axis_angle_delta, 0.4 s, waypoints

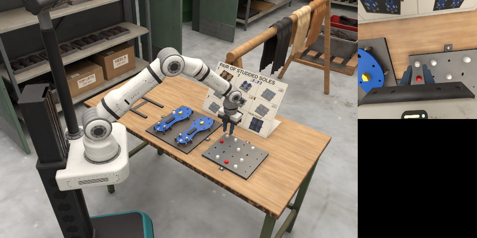R 687 106 42, 1 0 -100, 64 -77 0, 27. Base. Camera 228 -1059 1022, 14 79 -59, 99 -17 0

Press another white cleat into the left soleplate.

position: 0.0 0.0 -2.7; rotation: -0.10 0.99 -0.01 0.1
base: 0.0 0.0 0.0
